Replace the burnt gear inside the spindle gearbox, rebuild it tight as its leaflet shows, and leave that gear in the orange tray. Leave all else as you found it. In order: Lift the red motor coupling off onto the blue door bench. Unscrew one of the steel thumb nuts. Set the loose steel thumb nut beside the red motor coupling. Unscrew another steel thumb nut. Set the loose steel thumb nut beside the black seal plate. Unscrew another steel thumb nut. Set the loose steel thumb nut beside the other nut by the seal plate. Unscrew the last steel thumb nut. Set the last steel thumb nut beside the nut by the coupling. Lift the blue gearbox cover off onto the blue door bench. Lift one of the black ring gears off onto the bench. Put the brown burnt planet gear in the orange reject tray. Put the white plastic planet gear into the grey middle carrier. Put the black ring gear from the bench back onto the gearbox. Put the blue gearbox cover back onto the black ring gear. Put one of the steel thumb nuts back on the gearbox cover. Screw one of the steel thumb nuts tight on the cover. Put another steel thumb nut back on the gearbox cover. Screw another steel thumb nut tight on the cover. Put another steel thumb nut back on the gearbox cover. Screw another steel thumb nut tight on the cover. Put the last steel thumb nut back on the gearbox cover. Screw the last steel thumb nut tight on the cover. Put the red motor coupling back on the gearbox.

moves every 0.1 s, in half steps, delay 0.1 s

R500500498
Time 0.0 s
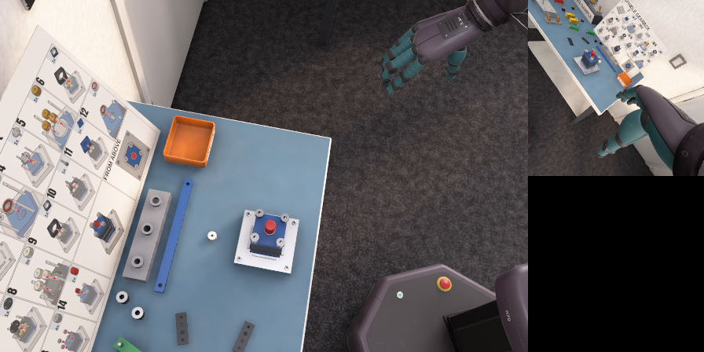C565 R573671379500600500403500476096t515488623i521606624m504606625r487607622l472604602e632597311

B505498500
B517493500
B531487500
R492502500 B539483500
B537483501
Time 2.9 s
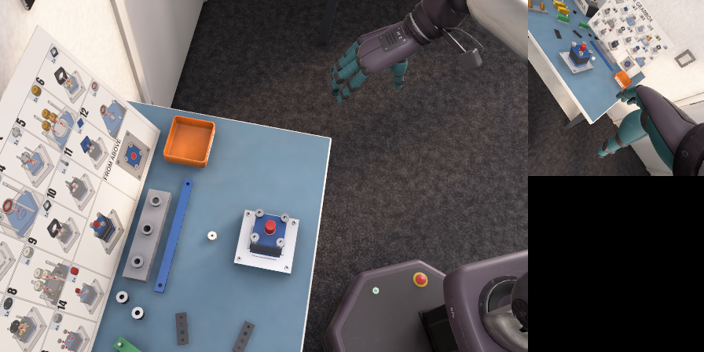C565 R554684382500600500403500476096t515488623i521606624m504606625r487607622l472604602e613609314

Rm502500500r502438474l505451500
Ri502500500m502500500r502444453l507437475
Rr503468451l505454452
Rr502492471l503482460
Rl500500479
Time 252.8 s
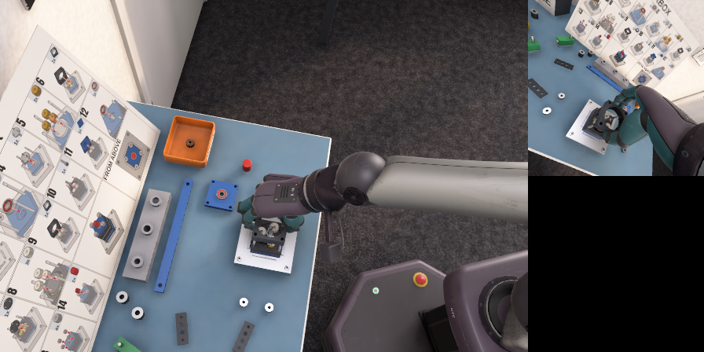C565 R510704323500600500402500518051t515513625i524579625m506579625r489543556l478542551e608606295

hold
hold
hold
hold
R502506500
R502514500
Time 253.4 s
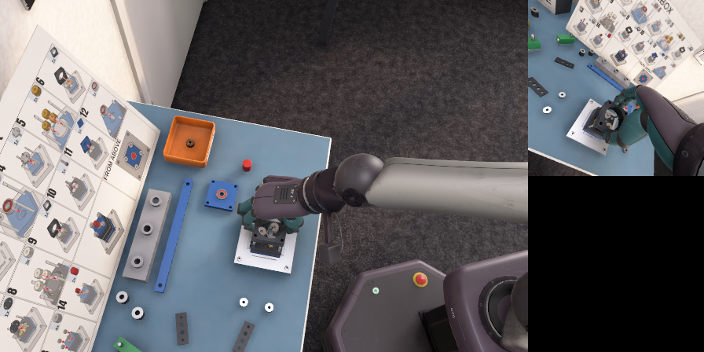C565 R510705323500600500402500518051t515513625i524579625m506579625r489543556l478542551e607606296

R502522500
R502522500
R502520500
R502516500
R502514500
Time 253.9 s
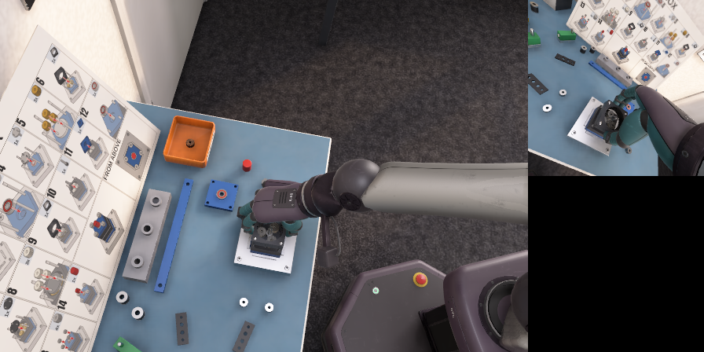C565 R510710323500600500402500518051t515513625i524579625m506579625r489543556l478542551e605607297

R502512500
hold
hold
hold
hold
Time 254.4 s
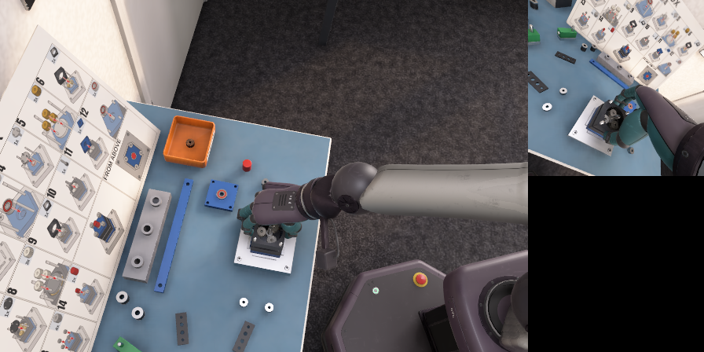C565 R510712323500600500402500518051t515513625i524579625m506579625r489543556l478542551e604607298

R502502500
R502506500
R502508502
R502508502
R502506500
R502506500t500510499i500495500m500496499
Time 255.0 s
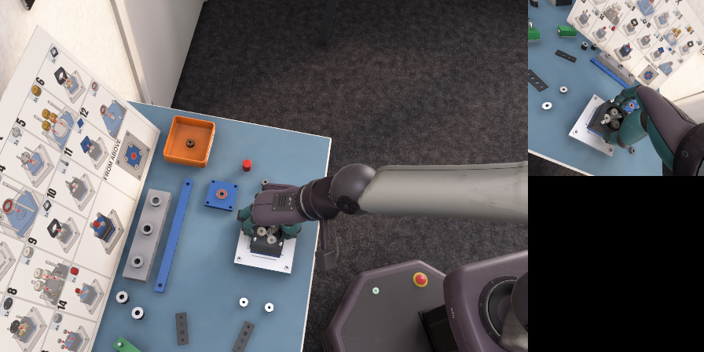C565 R510714323500600500402500518051t515513625i524579625m506579625r489543556l478542551e603607299

Rt500503500i500498500m500499500
Rt500499500i500501500m500501500
Rt500497500i500503500m500503500
Rt500495500i500505500m500505500
Rt500492500i500509500m500509500r500499504l501499504
Rt500495500i500506500m500507500r500499503l500499503
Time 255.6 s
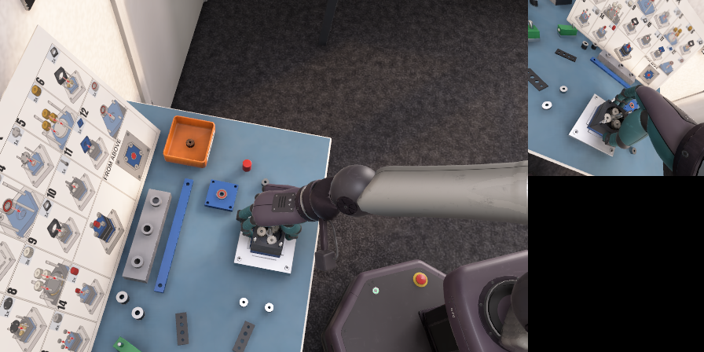C565 R510714323500600500402500518060t515509625i524583626m506583625r489543556l478542551e603607299

Rm500504500r500498507l501498506
Rr500499504l500499503
Rl500500503
Rr500500502l500500502
hold
Rt500501500r500500502
Rr500500502l501500501
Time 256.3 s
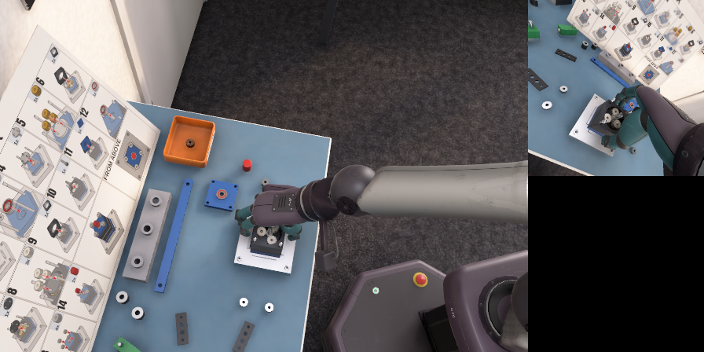C565 R510714323500600500402500518069t515505625i524588626m506589625r490541564l478539558e603607299

hold
R502486500
R502464500r500500501
R502440500
R502428500
R502438500
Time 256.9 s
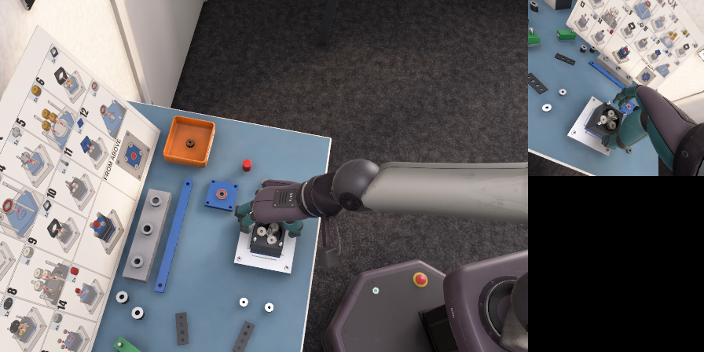C565 R510708323500600500402500517068t515505625i524588626m507589625r490541566l479540559e605607297

R502460500
hold
hold
hold
hold
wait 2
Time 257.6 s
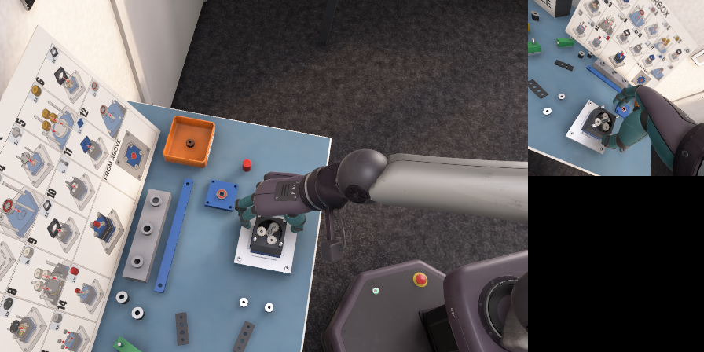C565 R510702323500600500402500518068t515505625i524588626m507589625r490541566l479540559e609606295

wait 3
R476498530502502500500
R448498557
R421500588
R410502603500502500500e415534569
R407510608500504500500e411542576
R413526601e414548575
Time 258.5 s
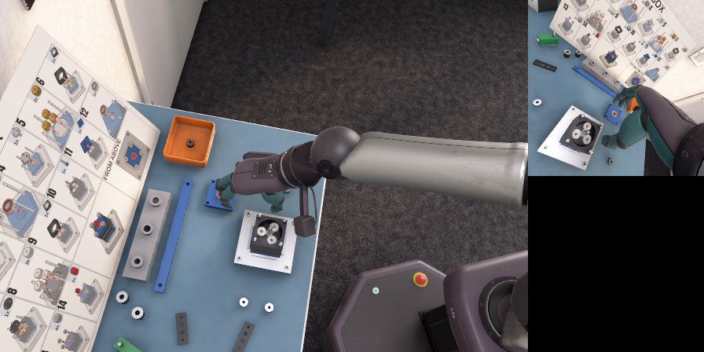C565 R499702335500600500402500519068t515505625i524588626m507589625r490541566l479540559e598609302

R437562573
R463596542500502502500
R487608516
R499598504
R502564498
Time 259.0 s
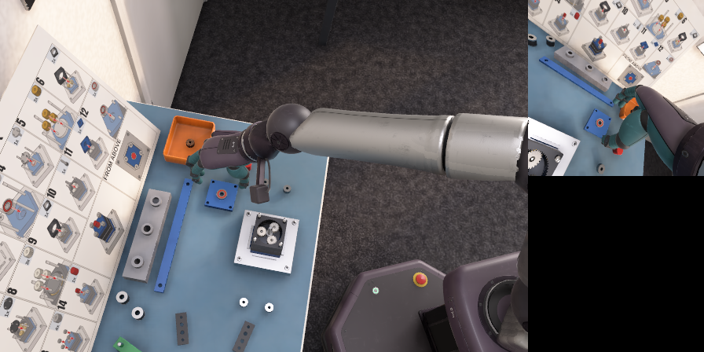C565 R487715349501600500402501520068t515505625i524588626m507589625r490541566l479540559e583618315

R502532498
hold
hold
hold
hold
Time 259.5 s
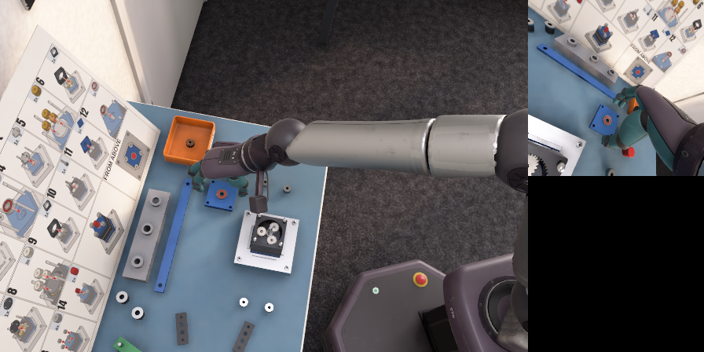C565 R487723349500600500402500520068t515505625i524588626m507589625r490541566l479540559e581621318

hold
hold
R502496498
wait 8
R502510498
R502522498
R502528498500498500500
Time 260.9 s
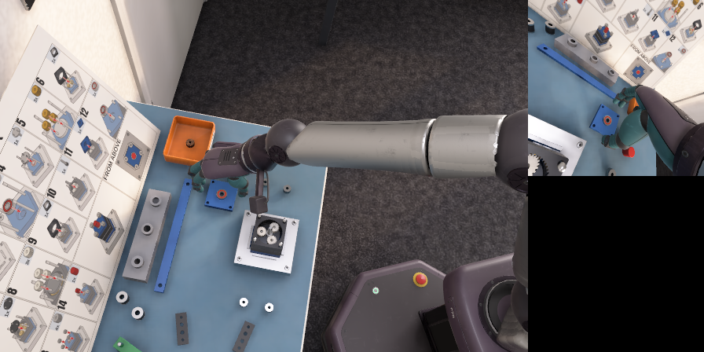C565 R487724349500600500402500520068t515505625i524588626m507589625r490541566l479540559e581621318

R502526498
R502522500
R502518498
R502512498
hold
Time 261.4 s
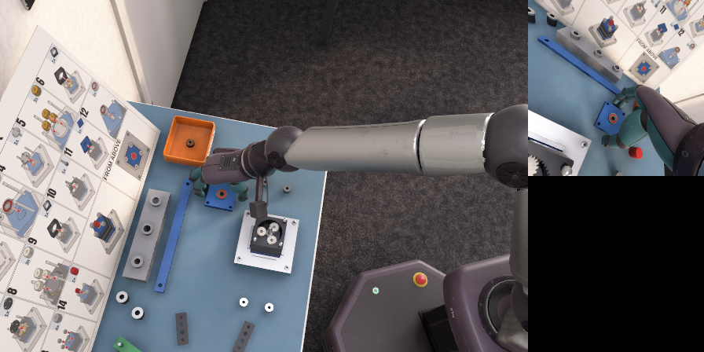C565 R487729348500600500402500520068t515505625i524588626m507589625r490541566l479540559e579623320

R502500500
Rt500504500i500496500m500495500
hold
Rt500504500i500496500m500495500
Rt500504500i500495500m500495500
Rt500504500m500495500
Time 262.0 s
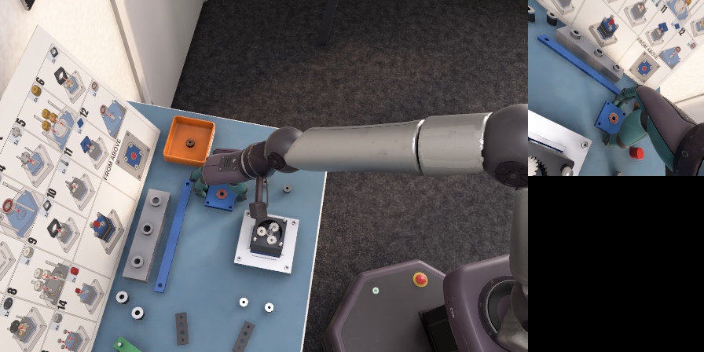C565 R487729349500600500402500520061t515509625i524584626m507585625r490541566l479540559e579623321

Rt500504500i500495500m500495500
Rt500499500i500501500m500495500
Rt500503500i500498500m500498500
Rt500508499i499496499m500497499r500500498l500500498
Rt500513499i499494500m500495499r500500497
Rl501500497
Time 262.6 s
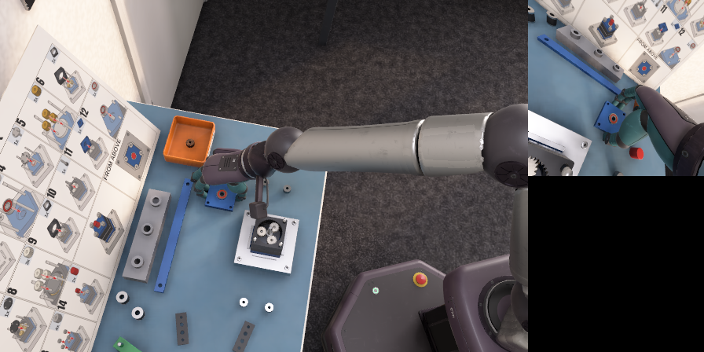C565 R487729349500600500402500520055t515511625i524581625m507581626r490541566l479540559e579623321

Rt501512499i500493500m500493499r500500497
Ri500493499r500500497l501501498
Rl500500498
Rr500500497l500500498
hold
Rr500501497l500501498
R502480498
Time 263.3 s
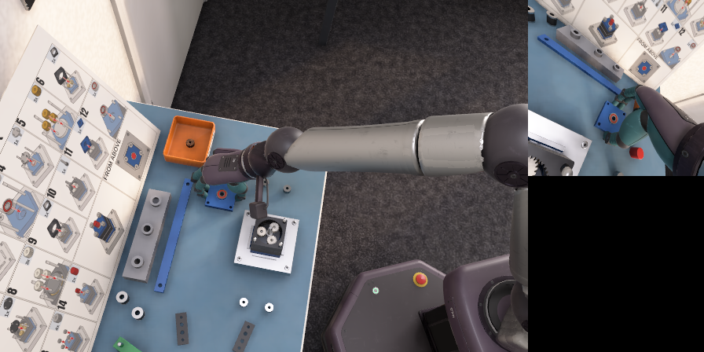C565 R487730349500600500402500520054t515512624i524580625m507581625r490540559l479540554e579623321

R502446498
R502408498m499494499r500501498l500501498
R502378498
R511372488
R526382471
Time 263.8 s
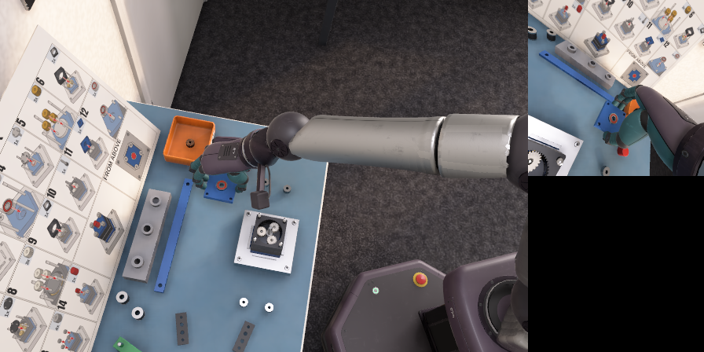C565 R487715348500600500402500520054t515512625i524580625m506581625r490542556l478542551e583619316

R549410447r500501499
R572446423
R588476407500498500500
R590492404
R583502412
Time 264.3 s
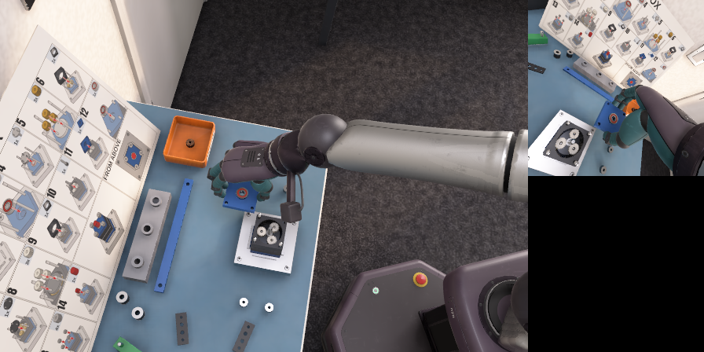C565 R498701335500600500402500519054t515512625i524580625m506580625r490543556l478542551e597610304

R569508428
R549510449
hold
R513504488
hold
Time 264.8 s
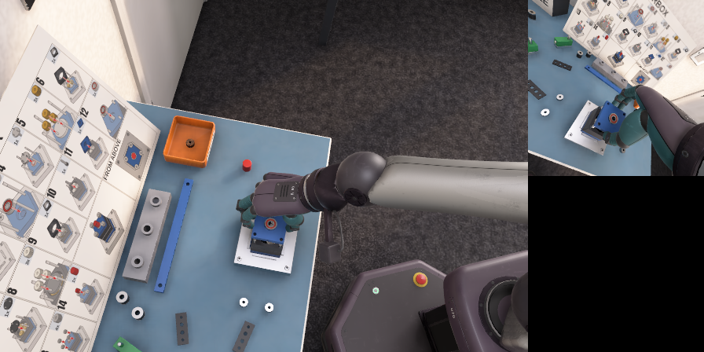C565 R510703323500600500402499519054t515512625i524580625m506580625r490543556l478542551e608606295

hold
R502498500
hold
R502498500500498500500
hold
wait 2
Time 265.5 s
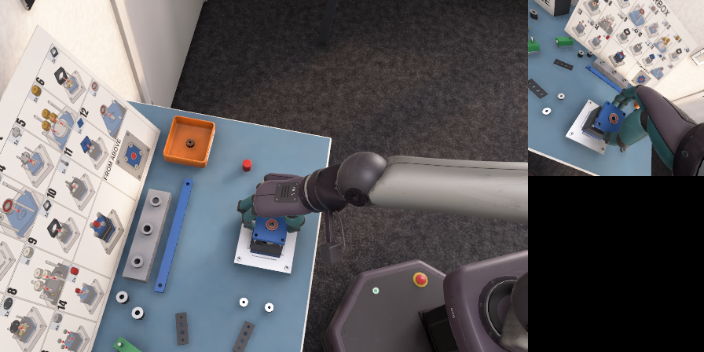C565 R510703323500600500402500518054t515512625i524580625m506580625r490543556l478542551e609606295

R500504500
R500508502
R500512502
R500514502
R500512500
R502510500
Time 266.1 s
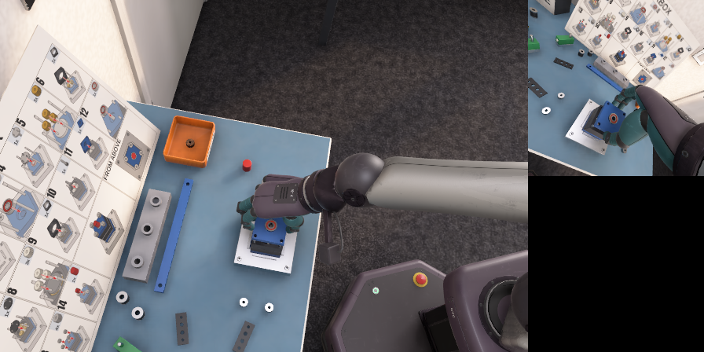C565 R510705323500600500402500518054t515512625i524580625m506580625r490543556l478542551e608606296

Rt500512499m500494499
R502502500
hold
hold
hold
R502504500
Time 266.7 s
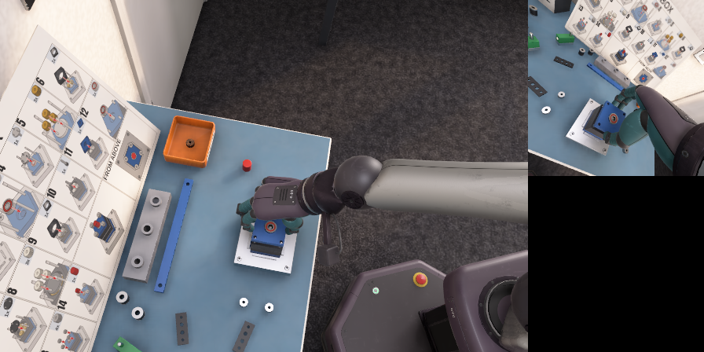C565 R509706323500600500402500518054t515512625i524580625m506580625r490543556l478542551e607606296

R502512500
R502516500
R502518500
R502514500
R502512500t500509499i499495500m500495499
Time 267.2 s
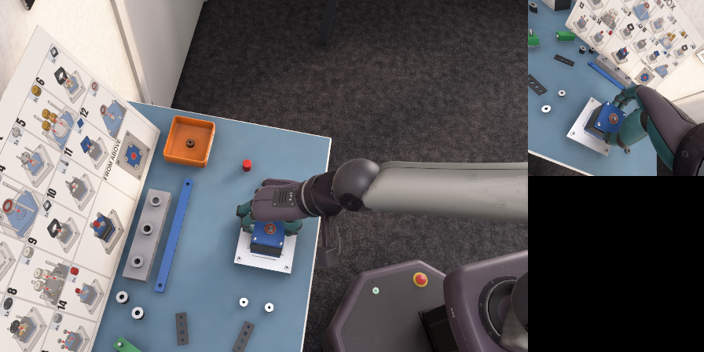C565 R510709323500600500402500518054t515512625i524580625m506580625r490543556l478542551e606607297

Rt500503500i500498500m500498500
Rt500499500i500501500m500501500
Rt500497500i500503500m500504500
Rt500495500i500505500m500505500
Rt500495500i500506500m500506500r500500503l500499504
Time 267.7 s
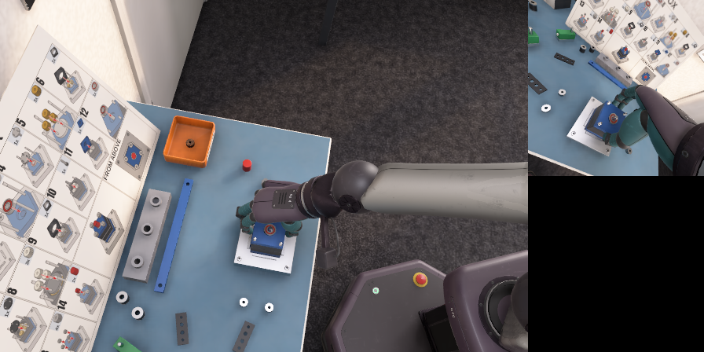C565 R509710323500600500402500518058t515509624i524582625m506583625r490543556l478542551e605607298

Rt500497500m500504500r500499503l500499503
Ri500502500r500498507l501498506
Rr500499504l500499503
Rl500500503
Rr500500502l500500502
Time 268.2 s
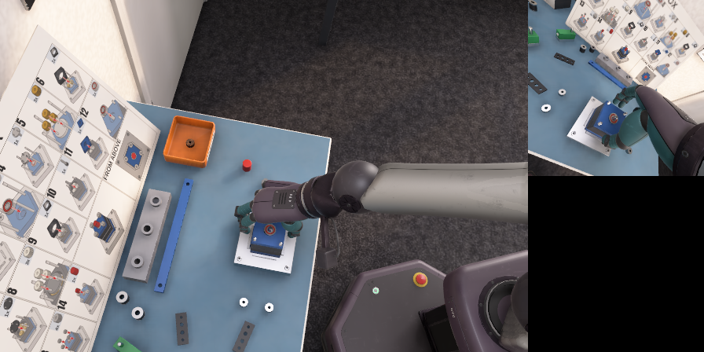C565 R510710323500600500402500518067t515506624i524587625m506588625r490541562l478540557e605607298

Rt500501500
Rr500500502
Rr500500502l501500501
hold
R502490500r500500502
R502476500r500499501l500499501
R502460500
R502452500
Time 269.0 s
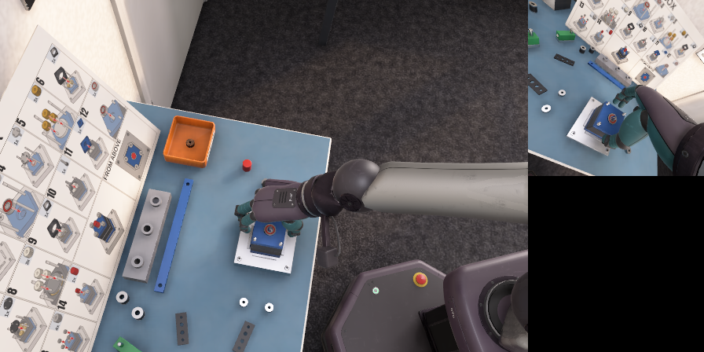C565 R510708323500600500402500518066t515506624i524587625m506588625r490540566l479539559e605607297

R502458500
R500472500
hold
hold
R502498500
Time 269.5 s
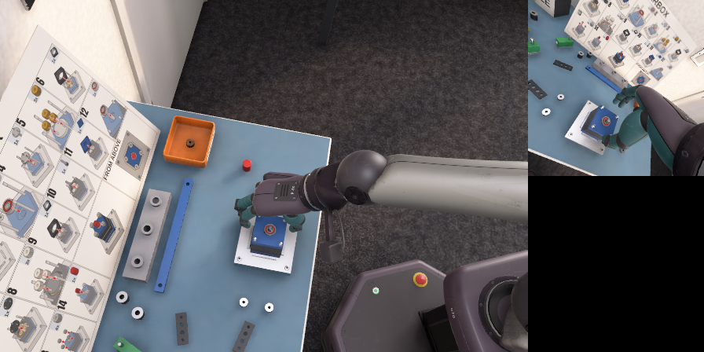C565 R509702323500600500402500518066t515506624i524587625m506588625r490540566l479539560e609606295

hold
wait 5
R493500476500516500500t500504500i500495500m500495500
R483500452498530500500t500512500i500488500m500488500
R475500432498542500500i500488500m500488500
R472498425500546500500t500511500i500488500m500488500
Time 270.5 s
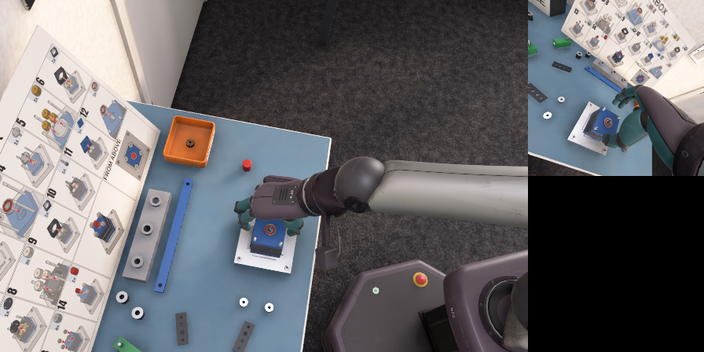C565 R509702320500600500403500525058t515510625i524583625m506583626r490540566l479539560e608606293

R470496423502548500500t500510500i500488500m500487500
R469498418502552500500t500509500i500488500m500488500
R467510410502558500500t500510500i500494500m500494500
R464526405502562502500t500501499m500498499
R472560425502550502500t500505499i499496499m500496499r500500499l500501499
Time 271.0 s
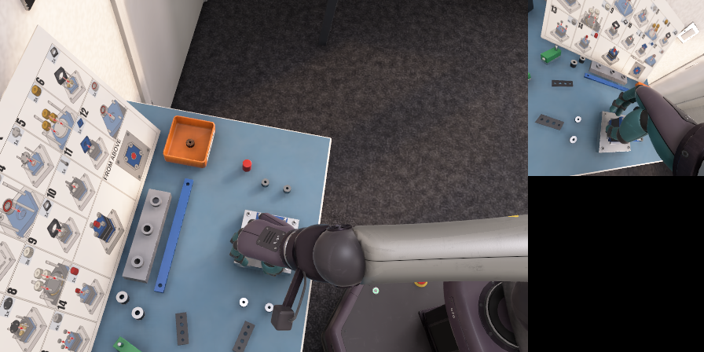C565 R502702304501600499417501556023t515526625i524564626m506565626r490540566l479539560e603607286

R482588456t500501500i500498500m500498500r499500500l500501500
R495598485500514502500t500506499i500497499m500497499r500500499l500500499
R501588496t501509498i500496499m500497499r500500497l501500497
R504558501t500501500i500499500m500499500r500500501l501500500
Rt500502500i500499500m500499500r500501500l501500500
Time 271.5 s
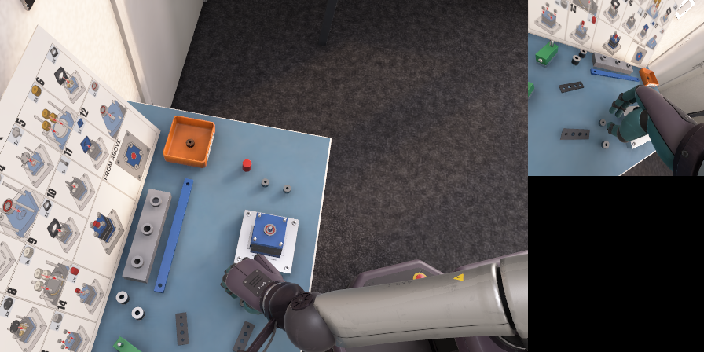C565 R498718294500600500431500573014t515532623i524561625m506561624r490540565l478539558e589611278

Rt499496502i500503501m500503501r500500502l500500502
hold
Rr500500501
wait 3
R500500502
hold
hold
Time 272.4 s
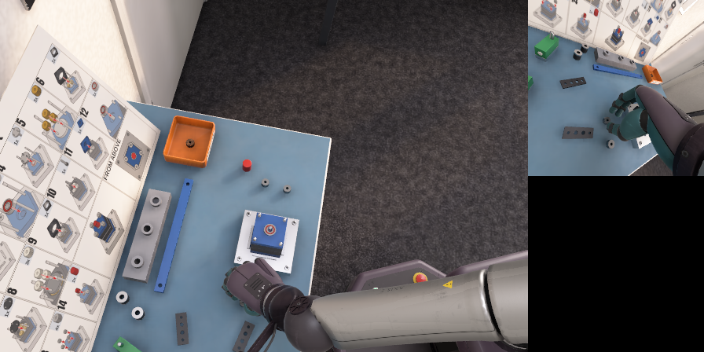C565 R499722294500600500432500573017t515531625i524563625m506563625r490540566l479539559e587612277

hold
R502498502
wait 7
R502510500
R502522500
R502530500
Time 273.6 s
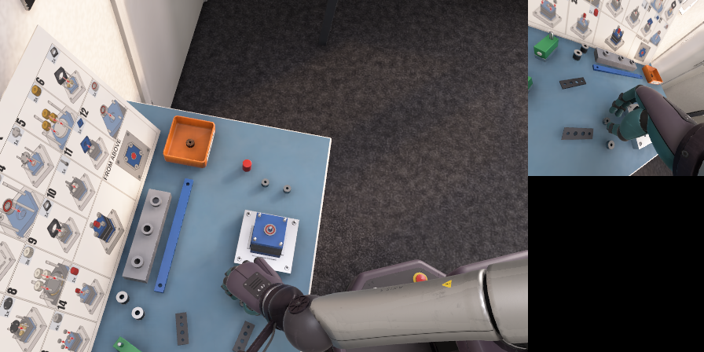C565 R498722294500600500432500573017t515531625i524563625m506563625r490540566l479539559e587613277

R502532500
R504528501
R504522503
R502512502
hold
